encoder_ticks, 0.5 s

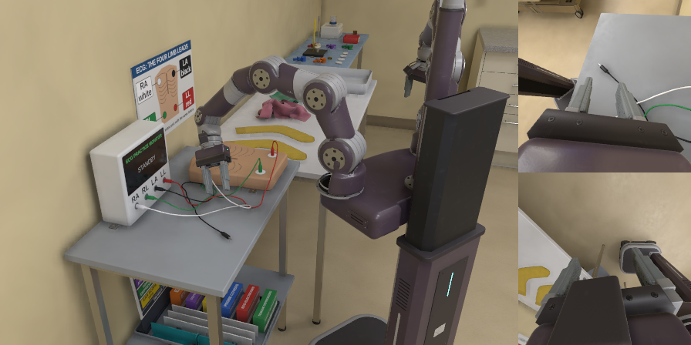R joints 43 9 11 106 0 46 37, 339 -451 211, 10 -9 -99, -98 -16 -8, 94. L joints 26 22 46 66 150 -80 119, 313 433 115, -64 23 -74, 64 69 -34, 44. Torso joints 697. Base. Camera -763 977 805, 74 -48 -47, -54 -84 -1
2542,2154,2173,3250,2049,2577,2474,94,2344,2297,2574,2800,3757,1141,3397,44,697,0,0,2048

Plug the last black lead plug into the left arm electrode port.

2541,2154,2173,3250,2048,2577,2475,94,2454,2375,2600,2742,3798,1136,3775,44,697,0,0,2048
